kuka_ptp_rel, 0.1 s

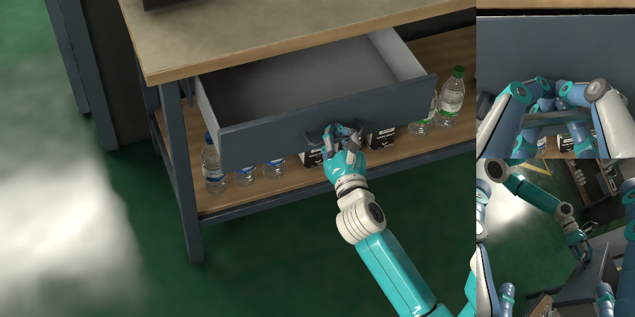R joints 55 36 -15 106 124 -82 30, 407 -71 825, -42 88 -21, 87 46 19, 126, tips 0 -73 123, 72 0 123, 0 72 123, -72 0 123. L joints 13 -1 23 121 53 -37 90, 554 335 697, 98 -17 9, -19 -69 70, 0, tips 0 6 121, 4 0 121, 0 -5 122, -5 0 122. Torso joints 160. Camera -278 764 1710, 62 -17 -76, -31 -95 -4

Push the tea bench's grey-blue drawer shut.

L: PTP_REL {A1 3.88, A2 0.31, A3 0.44, A4 -4.03, A5 -2.16, A6 0.55, A7 0.28}
L: SET_thumb({thumb_x 0.0, thumb_y 6.2, thumb_z 4.0})
L: SET_index({index_x 8.2, index_y 0.0, index_z 7.1})
L: SET_middle({middle_x 0.0, middle_y -8.1, middle_z 8.1})
L: SET_ring({ring_x -8.1, ring_y 0.0, ring_z 8.1})
